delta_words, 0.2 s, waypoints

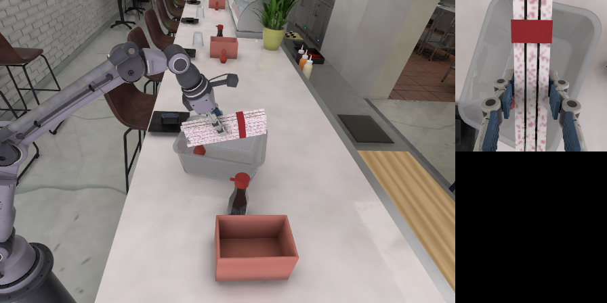R 14 412 608, 45 85 27, 14 23 -96, 37. Camera 1670, 5 64 76, 100 -8 0

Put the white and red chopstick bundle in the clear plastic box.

R left 7 down 11 away 20 tipnear 9 ccw 10 tipleft 1 close 6
